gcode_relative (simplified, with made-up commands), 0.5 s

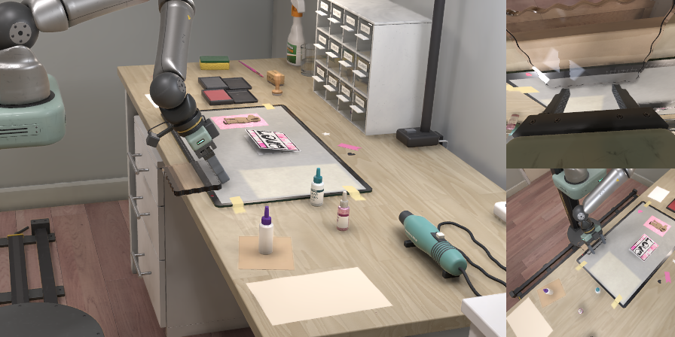R 458 -226 19, 50 0 -86, 0 100 0, 80. Camera 18 -1928 742, 27 89 -38, 96 -28 2

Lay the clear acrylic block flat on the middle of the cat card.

G91 G1 X-3.2 Y0.8 Z16.0 A1.9 B-0.5 C-1.5 S50.3
